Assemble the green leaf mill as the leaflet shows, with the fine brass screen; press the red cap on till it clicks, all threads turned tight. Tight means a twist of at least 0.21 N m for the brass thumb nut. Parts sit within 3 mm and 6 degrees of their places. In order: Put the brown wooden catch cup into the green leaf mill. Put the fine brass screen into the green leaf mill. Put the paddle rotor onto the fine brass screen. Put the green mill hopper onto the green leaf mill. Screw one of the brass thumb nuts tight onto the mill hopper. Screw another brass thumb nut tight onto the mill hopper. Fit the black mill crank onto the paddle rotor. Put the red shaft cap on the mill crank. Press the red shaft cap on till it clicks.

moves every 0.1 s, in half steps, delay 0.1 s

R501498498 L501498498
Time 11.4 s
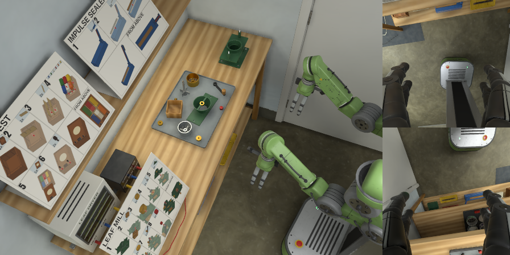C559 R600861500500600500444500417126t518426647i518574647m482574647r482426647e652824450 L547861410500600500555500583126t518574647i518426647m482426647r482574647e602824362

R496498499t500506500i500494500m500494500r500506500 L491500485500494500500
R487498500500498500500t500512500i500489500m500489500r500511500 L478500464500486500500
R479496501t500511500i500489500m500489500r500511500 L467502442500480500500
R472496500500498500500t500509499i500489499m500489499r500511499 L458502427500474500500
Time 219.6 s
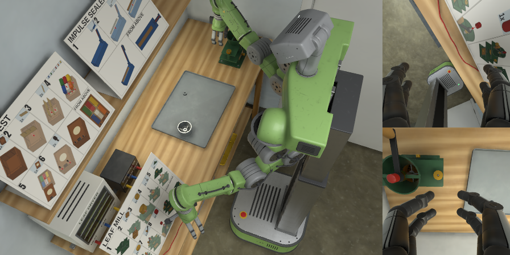C559 R506839586500600500464500407040t519472647i518528647m482528647r482472647e549801527 L465858358500600500444500583126t518574647i518426647m482426647r482574647e529823391

hold
hold
hold
hold
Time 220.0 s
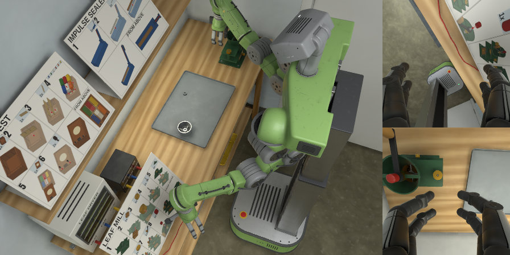C559 R506839586499600500464499407040t519472647i518528647m482528647r482472647e549801527 L465858359500600500444500583126t518574647i518426647m482426647r482574647e529823391

hold
hold
hold
hold
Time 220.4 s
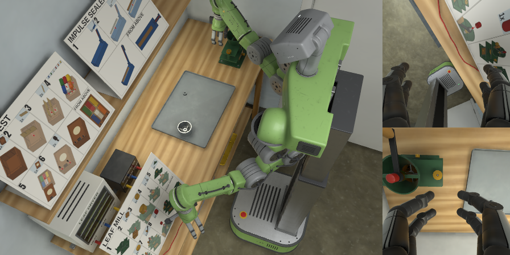C559 R506839586499600500464499407040t519472647i518528647m482528647r482472647e549801527 L465858359500600500444500583126t518574647i518426647m482426647r482574647e529823391

hold
hold
hold
hold
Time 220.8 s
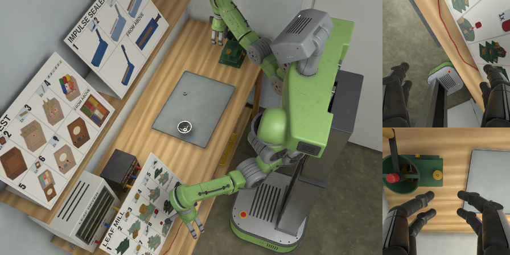C559 R506839586499600499464499407040t519472647i518528647m482528647r482472647e549801527 L465858359500600500444500583126t518574647i518426647m482426647r482574647e529823391

done
